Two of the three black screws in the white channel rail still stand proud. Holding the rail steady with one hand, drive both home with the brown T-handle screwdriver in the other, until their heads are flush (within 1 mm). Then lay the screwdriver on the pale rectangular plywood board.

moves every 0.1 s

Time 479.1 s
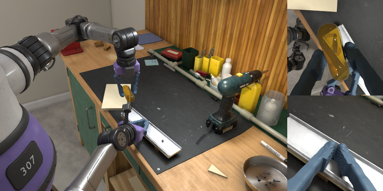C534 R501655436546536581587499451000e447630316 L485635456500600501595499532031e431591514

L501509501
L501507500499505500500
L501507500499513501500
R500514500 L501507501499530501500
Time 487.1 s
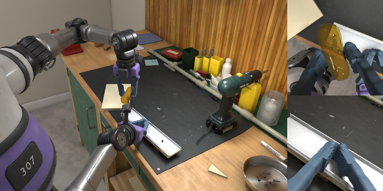C534 R501655436546535582587499452000e447631316 L485636455501600500592499461031e431594514

L501507501499557500500e497498500
L501507500500557500500e499500500
L501507500500558501500
L501507501499558501500
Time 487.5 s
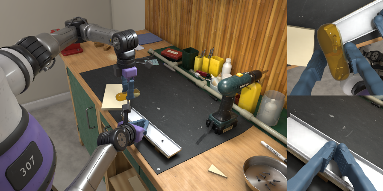C534 R501655436546535582587499452000e447631316 L485637455501600500531500405031e431593514

L501507501499557500500
L500507500499557500500
L501507500499558501500
L501507500499558501500
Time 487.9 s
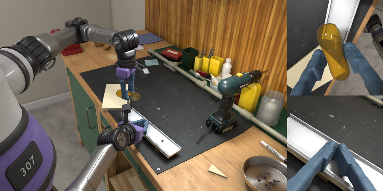C534 R501655436546535582587499452000e447631316 L485637455500600499450499414031e431593514

L500507500499558500500e500498499
L500507501499558500500
L500507502500557500500
L501507501500557500500
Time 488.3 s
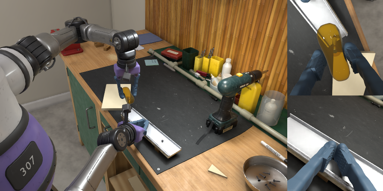C534 R501655436546535582587499452000e447631317 L484637455499600499402499480031e431593514

L501507501500558500500
L501507501500558500500
L501507501500557500500
L502507501499557500500e498497501
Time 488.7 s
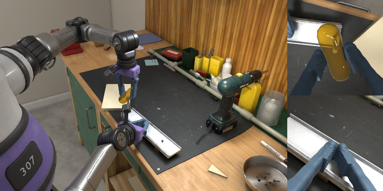C534 R501655436546536582587499452000e447631317 L484637455499600501420499560031e432593514

L502507501499558500500
L501507501499558500500
L501507500499558500500
L501507500499558500500
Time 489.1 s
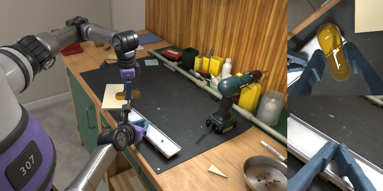C534 R501655436546536582587499452000e447630317 L484637456500600502493498600031e432592514

L501507500499558500500
L501507500499554501500
L501507500499534501500
hold
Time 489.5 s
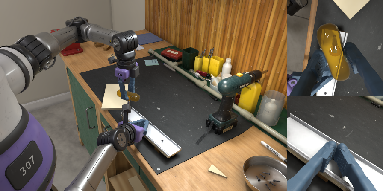C534 R501655436546536582588499452000e447630317 L485637455501600502551498586031e432593514

hold
L500507501499502501500
hold
hold
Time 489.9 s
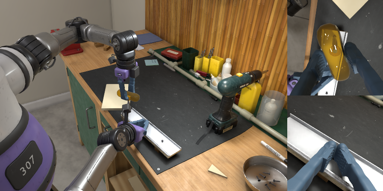C534 R501655436545536582588499452000e447630317 L485637456501600502552498586031e431593514

hold
L500505501499499501500
L500503501499497501500
L500498501
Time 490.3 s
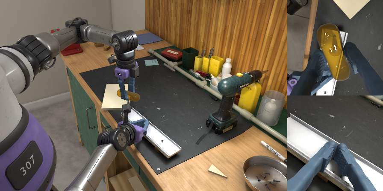C534 R501655436545536582588499452000e447630316 L485637456501600501549498587031e431593514

L500494500500496501500
L501494500500477501500
L501498501500456500500e500495501
L501501501500447500500
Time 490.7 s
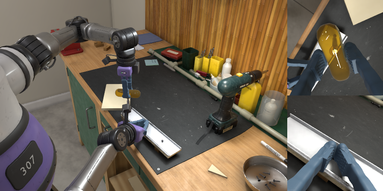C534 R501655436545536582588499452000e447630316 L484635456500600502506499600031e432592514

L501501501500446501500
L502500501500446501500
L501501500500445500500
L501501500500445500500
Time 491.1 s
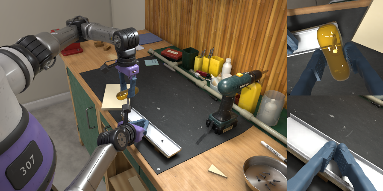C534 R501655436545536582588499452000e447630316 L484635455499600501430498572031e432592514

L501501500500445500500
L502501501500445500500
L502501501499445500500
L502501501499445500500e497500501
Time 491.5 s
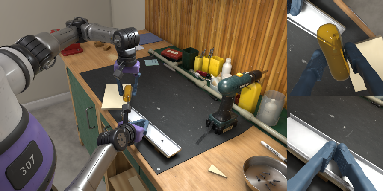C534 R501655436545536582588499452000e447630316 L484635455499600499400499496031e432593514

L501501501500445501500
L501502501500446501500
L502501501500445500500
L501501501500445500500
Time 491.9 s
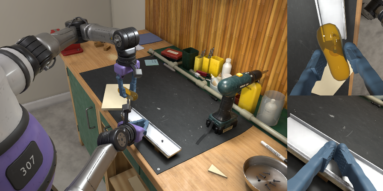C534 R501655436545536582588499452000e447630316 L485635455499600498436498423031e431593514

L501501501500445501500
L501501501500445501500e498498501
L502501501500445500500
L501501501500445500500
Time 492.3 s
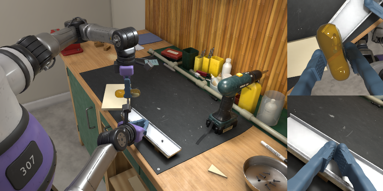C534 R501655436545536582588499452000e447630316 L485635456501600498514498401031e430593514

L501501501500445501500
L501501501500445501500
L501501501500445500500
L501501501500445500500
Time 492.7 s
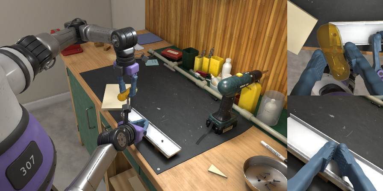C534 R501655436545536582588499452000e447630316 L484635456502600499583498444031e430594514

L502501501500445501500e501497501
L501501501500445501500
L501501501500449501500
L501501501500469500500
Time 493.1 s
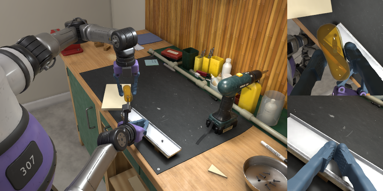C534 R501655436545536582588499452000e447630316 L484635456501600500599499512031e431594514

L502501501500489500500
hold
L501501500
hold
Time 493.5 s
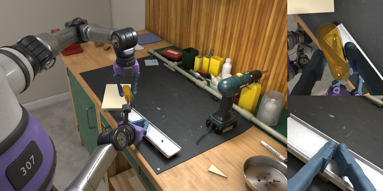C534 R501655436545536582588499452000e447630316 L484635456501600500598499522031e431594514

L501501501500499500500
L502503501500493500500
L502507501500489500500
L501510501500492500500
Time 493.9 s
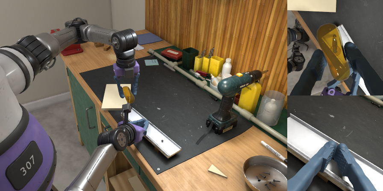C534 R501655436545536582588499452000e447630316 L485637456502600501595498532031e431594514

L501510501
L500507500499504501500
L500507500499513501500e499497500
L500507501500530501500
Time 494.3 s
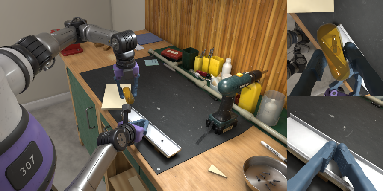C534 R501655436545535582588499452000e447630317 L485637455503600500597497525031e430593514

L500507501500548501500
L500507501500556502500
L500507501500557501500
L500507501500557501500
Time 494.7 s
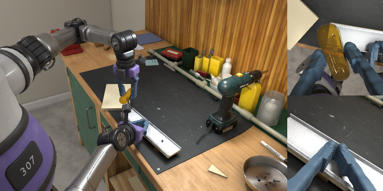C534 R501655436545535582588499452000e447631317 L485637455503600499582497443031e430594514

L500507502500558501500
L500507502500558501500e499498500
L501507502500557501500
L501507501501557501500
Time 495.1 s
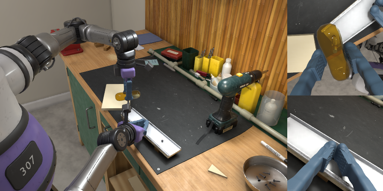C534 R501655436545535582588499452000e447630317 L485637455500600498511497401031e430594514

L501507501501558500500
L501507502500558500500
L500507502500557500500
L501507502500557500500
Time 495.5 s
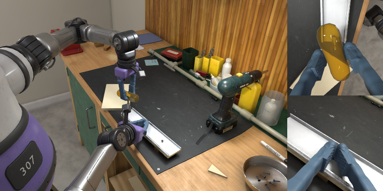C534 R501655436545535582588499452000e447630317 L484638455499600498433498426031e431594514

L501507501500558500500e500496501
L501507501500558500500
L501507501500558500500
L501507501500558500500
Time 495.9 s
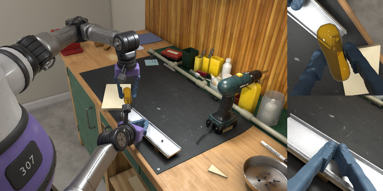C534 R501655436545535582588499452000e447630317 L484638455498600500400498491031e432592514

L502507501500558500500
L502507501499557500500
L502507501499557500500
L502507501499558500500e498499501
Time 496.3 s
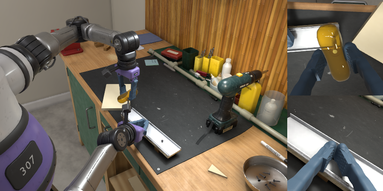C534 R501655436546536582588499452000e447630317 L484638456498600502435497576031e432592514

L502507500499558500500
L501507500498558500500
L501507500498558500500
L500507500498558501500
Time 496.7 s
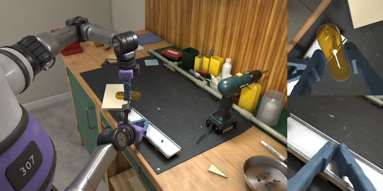C534 R501655436545536582588499452000e447630316 L484638456501600502514497599031e432592514

L500507500499554501500
L500507500499534501500
L500507500499513501500
hold
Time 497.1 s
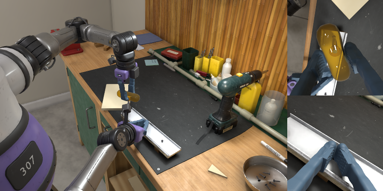C534 R501655436545536582588499452000e447630317 L485638456502600502551497586031e431593514

hold
hold
hold
hold
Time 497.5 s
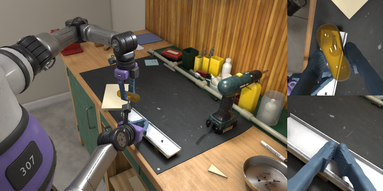C534 R501655436545536582588499452000e447630317 L485638456502600502551497586031e431593514

L500505500499499501500
L500503500499498501500
L500498501
L500494501499496501500
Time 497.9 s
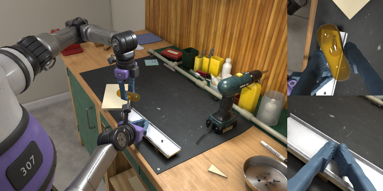C534 R501655436545536582588499452000e447631316 L484637456501600502549498587031e431593514

L500495500500477501500
L501498500500456501500e504492500
L502500501500447501500
L501501501500446500500
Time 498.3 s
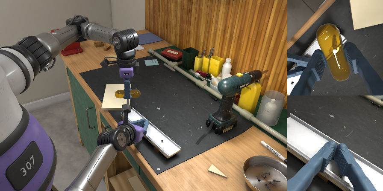C534 R501655436545536582588499452000e447631316 L484636456499600502486498599031e432591514

L501501501500445500500
L501501501500445500500
L502501500500446501500
L502501500500446501500
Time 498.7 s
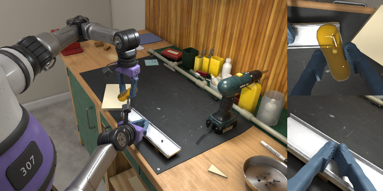C534 R501655436545536582588499452000e447631316 L484636455497600501417497556031e433591514

L501501501500445500500
L501501501500445500500e497501501
L502501501500445500500
L502501501500445500500
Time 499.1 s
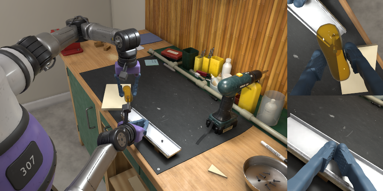C534 R501655436545536582588499452000e447631316 L484636455497600499403497476031e432592514

L502501501500445500500
L501501501500446500500
L501501501500446500500e496501501
L501501501499445500500
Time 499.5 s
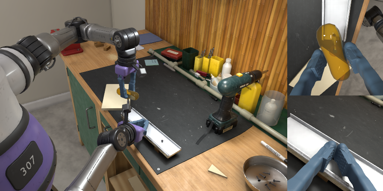C534 R501655436545536582588499452000e447631316 L484636456499600498452497412031e431593514

L501501501499445501500
L502501501500445501500
L502501501500445501500
L501501500500446500500e499498500
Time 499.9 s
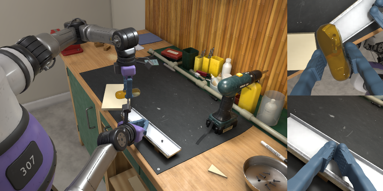C534 R501655436545536582588499452000e447630316 L485636456501600497534497406031e430594514

L500501501500446500500
L501501501500445501500
L502501501500445501500
L502501501500445500500
